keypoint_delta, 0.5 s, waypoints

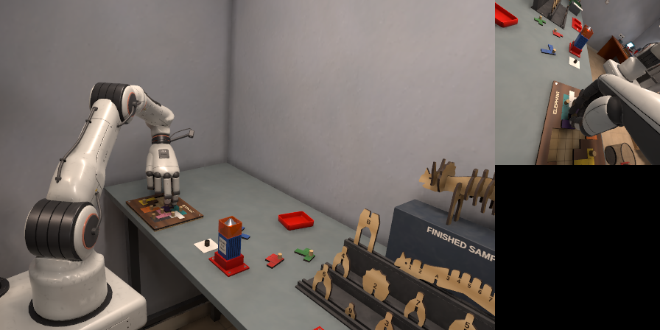R -242 624 1314, -2 100 0, 28 0 -96, 2, tips 21 55 176, 34 78 178, 8 78 177, -14 58 87, -30 57 79. Base. Camera 665, 2 34 94, 100 -5 0

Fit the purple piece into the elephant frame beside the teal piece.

R500505500502501495499501504t500503499i499499500m500499499r501501501l501500501
